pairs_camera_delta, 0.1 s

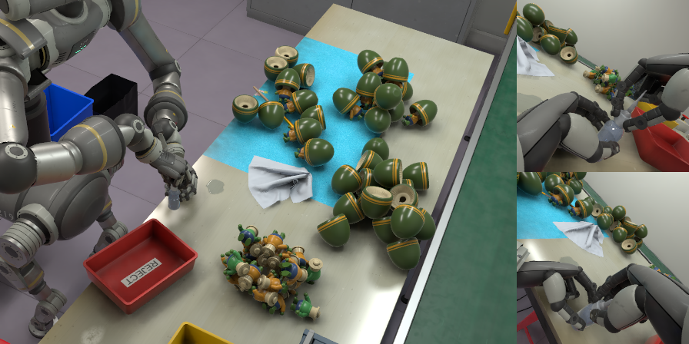R -202 27 1621, -6 69 72, 100 8 1, 10, tips 13 28 104, 20 48 104, 4 53 104, -8 36 47, -19 35 43. L -203 54 1648, -28 80 -54, -96 -25 13, 22, tips 14 -21 105, 21 -56 106, 5 -56 106, -9 -36 47, -18 -35 43. Camera 1959, 11 -73 -67

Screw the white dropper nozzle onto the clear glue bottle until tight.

R: position x=+2 y=+1 z=+1 rotation rx=-2.4 ry=+16.5 rz=+14.8 grip=-10 thumb thumb_x=+2 thumb_y=+25 thumb_z=-11 index index_x=-2 index_y=-9 index_z=-4 middle middle_x=+0 middle_y=-15 middle_z=-8 ring ring_x=+0 ring_y=+0 ring_z=+0 little little_x=+0 little_y=+0 little_z=+0 | L: position x=-1 y=+4 z=+3 rotation rx=+0.5 ry=-0.2 rz=+0.2 grip=-15 thumb thumb_x=+0 thumb_y=-20 thumb_z=-6 index index_x=-2 index_y=+11 index_z=-3 middle middle_x=-1 middle_y=+11 middle_z=-4 ring ring_x=+0 ring_y=+0 ring_z=+0 little little_x=+0 little_y=+0 little_z=+0
